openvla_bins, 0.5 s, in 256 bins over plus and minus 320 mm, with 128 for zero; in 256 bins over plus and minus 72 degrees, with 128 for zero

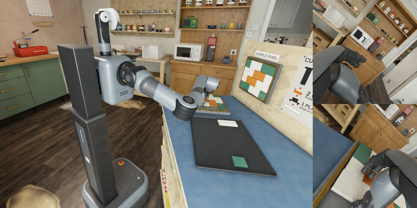R 331 -21 1105, 1 83 56, 15 -55 82, 60, tips 17 7 124, 27 84 125, 6 84 125, -13 40 67. L -197 -399 1362, 98 14 10, 2 51 -86, 96, tips 17 13 122, 29 -106 123, 6 -107 125, -18 -107 121. Base. Camera 509, 2 -89 -45

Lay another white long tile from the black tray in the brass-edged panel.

129 120 119 133 131 124 145 128 129 128 128 128 128 128 128 128 128 128 128 128 128 128 128 128 128 255 128 128 128 128 128 128 128 128 128 128 128 128 128 128 128
